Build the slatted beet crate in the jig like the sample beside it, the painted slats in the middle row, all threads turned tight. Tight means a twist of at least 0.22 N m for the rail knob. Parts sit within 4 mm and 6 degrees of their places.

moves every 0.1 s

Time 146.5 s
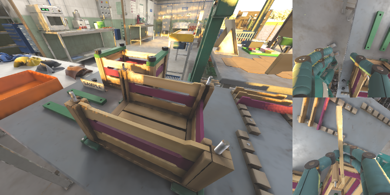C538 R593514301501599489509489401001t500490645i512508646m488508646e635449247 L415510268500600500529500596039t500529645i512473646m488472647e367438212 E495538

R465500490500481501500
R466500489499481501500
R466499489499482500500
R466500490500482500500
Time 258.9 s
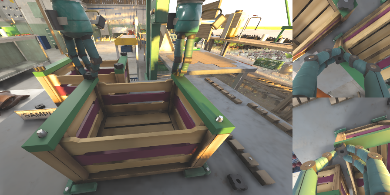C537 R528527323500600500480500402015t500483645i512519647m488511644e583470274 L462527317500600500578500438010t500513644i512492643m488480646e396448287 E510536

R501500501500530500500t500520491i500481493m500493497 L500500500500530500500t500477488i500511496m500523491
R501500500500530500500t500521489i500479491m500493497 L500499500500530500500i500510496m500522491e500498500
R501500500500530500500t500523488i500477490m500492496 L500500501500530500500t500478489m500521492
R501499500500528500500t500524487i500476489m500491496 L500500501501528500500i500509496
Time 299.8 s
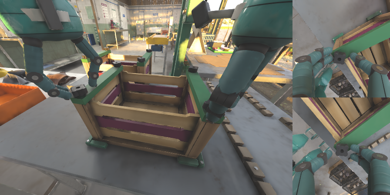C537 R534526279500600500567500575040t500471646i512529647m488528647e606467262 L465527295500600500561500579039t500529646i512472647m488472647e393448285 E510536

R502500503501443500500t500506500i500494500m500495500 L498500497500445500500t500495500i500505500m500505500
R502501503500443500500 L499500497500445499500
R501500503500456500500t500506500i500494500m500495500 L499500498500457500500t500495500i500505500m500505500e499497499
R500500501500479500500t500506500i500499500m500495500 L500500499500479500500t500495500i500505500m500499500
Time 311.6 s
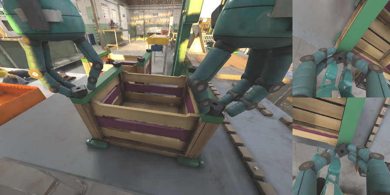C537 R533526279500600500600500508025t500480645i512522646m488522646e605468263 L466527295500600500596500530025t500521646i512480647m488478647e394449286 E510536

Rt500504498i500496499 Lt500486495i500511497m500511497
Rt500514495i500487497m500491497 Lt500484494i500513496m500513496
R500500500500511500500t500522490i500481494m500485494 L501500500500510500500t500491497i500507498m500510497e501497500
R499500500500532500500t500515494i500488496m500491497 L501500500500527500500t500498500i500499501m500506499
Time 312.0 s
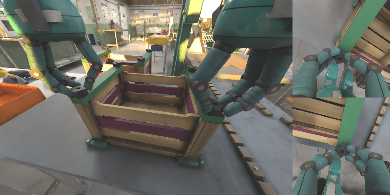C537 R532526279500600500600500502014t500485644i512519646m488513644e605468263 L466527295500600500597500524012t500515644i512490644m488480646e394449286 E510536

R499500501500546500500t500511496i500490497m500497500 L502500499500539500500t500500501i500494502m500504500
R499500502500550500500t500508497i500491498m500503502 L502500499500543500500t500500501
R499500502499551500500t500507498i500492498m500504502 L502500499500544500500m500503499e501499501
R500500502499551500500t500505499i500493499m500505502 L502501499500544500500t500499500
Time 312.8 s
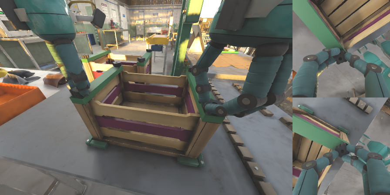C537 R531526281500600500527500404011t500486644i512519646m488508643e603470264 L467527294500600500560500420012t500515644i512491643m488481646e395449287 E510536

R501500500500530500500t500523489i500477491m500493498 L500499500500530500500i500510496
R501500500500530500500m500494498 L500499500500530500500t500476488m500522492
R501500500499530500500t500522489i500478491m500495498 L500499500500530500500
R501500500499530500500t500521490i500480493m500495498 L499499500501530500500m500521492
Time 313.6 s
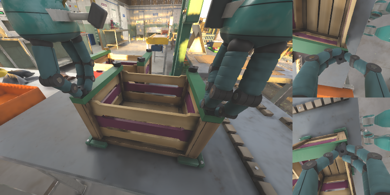C537 R532526281500600500464500407012t500485645i512519647m488509644e604471264 L467526293500600500499500400012t500516644i512492644m488482646e395449287 E510536

Rt500518492i500482494m500496499 Lt500479490i500507497m500519493
Rt500509496i500491497m500498499 Lt500489496i500503499m500510497
Rt500501500i500499500m500500499 Lt500500499i500501500m500501500
Rt500499500i500501500m500502500 Lt500501500i500499500m500499500
Rt500498500i500503500m500503501 Lt500502500i500497500m500497500
Rt500497500i500504500m500504501 Lt500502500i500496500m500496500
Rt500492500i500508500m500511502 Lt500508500i500487501m500492500
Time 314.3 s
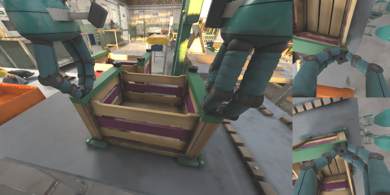C537 R532526281500600500463500407019t500481645i512523647m488512644e604471264 L467526294500600500498500400019t500520645i512489644m488478647e394449287 E510536

Rt500488500i500510499m500517502 Lt500512500i500485502m500490499
Rt500488500i500506500m500513502 Lt500512500i500486502m500494500
Rt500494500i500501500m500508501 Lt500505501i500491502m500498500
Rt500499500 Lt500500501
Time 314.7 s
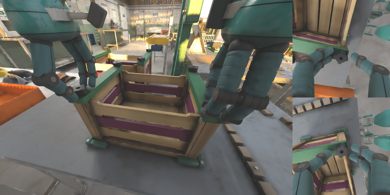C537 R532526281500600500463500407041t500469645i512529647m488526646e604471264 L467526294500600500498500400041t500531645i512474646m488471647e394449287 E510536

Lm500501500
Rm500501500
R500491500t500501500 L500491500i500499500
R500476500 L500476500e499484495
R511468496t500496500i500505500m500506500 L489468498t500505500i500494500m500495500
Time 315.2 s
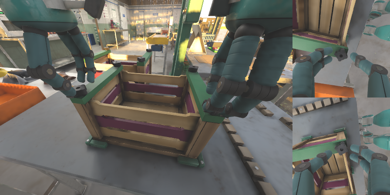C537 R532521281500600500463500407040t500471645i512528647m488527646e604468264 L467522294500600500498500400040t500529646i512473647m488472647e394446285 E510536

R529472489 L469471496
R542477485t500496500 L455477494
R548480483 L450479494
R546484484 L452483494
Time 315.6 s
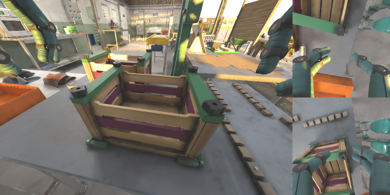C537 R548510275500600500463500407049t500466645i512533647m488533646e618460251 L450510292501600500498500400049t500534646i512467647m488467646e379441269 E510536

R540487487 L459486495
R527491491 L472491497
R512496496 L488496499
hold
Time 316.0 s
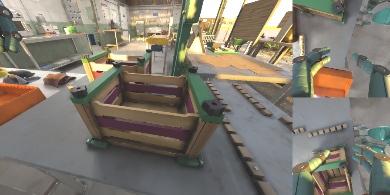C537 R560506271500600500463500407050t500466645i512533647m488533646e626457239 L437506290501600500498500400050t500534646i512467647m488467646e371439256 E510536

L500500501
hold
hold
hold
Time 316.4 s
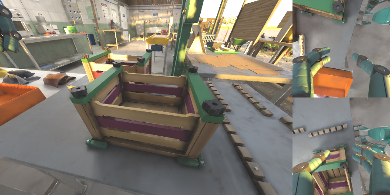C537 R560506271500600500463500407050t500466645i512533647m488533646e626456239 L437506290500600500498500400050t500534646i512467647m488467646e371439256 E510536

hold
hold
hold
hold
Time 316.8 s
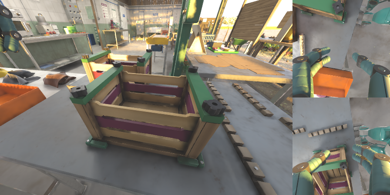C537 R560506271500600500463500407050t500466645i512533647m488533646e626457239 L437506290500600500498500400050t500534646i512467647m488467646e371439256 E510536

hold
hold
hold
hold
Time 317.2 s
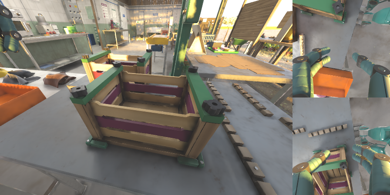C537 R560506271500600500463500407050t500466645i512533647m488533646e626456239 L437506290500600500498500400050t500534646i512467647m488467646e371439256 E510536

done
